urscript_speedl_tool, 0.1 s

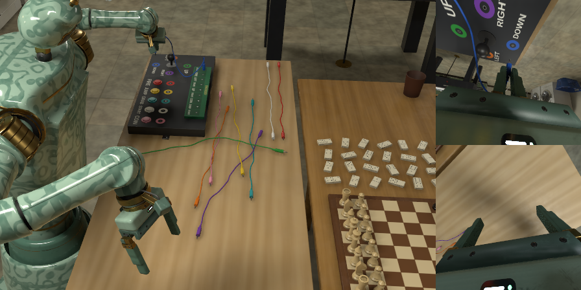R -116 837 744, 31 94 -15, -47 1 -89, 110. L -247 958 1911, 4 82 58, -100 1 5, 10. Base. Camera 1840, 0 60 80, 100 -1 0

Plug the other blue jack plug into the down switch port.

speedl(in_tool([0.000, 0.000, 0.000, 0.00, 0.00, 0.00]), a=5) # right
rq_move(0) # right
speedl(in_tool([0.051, 0.008, 0.082, 0.00, 0.00, 0.00]), a=5) # left
rq_move(254) # left
set_base([0.000, 0.000, 0.00])
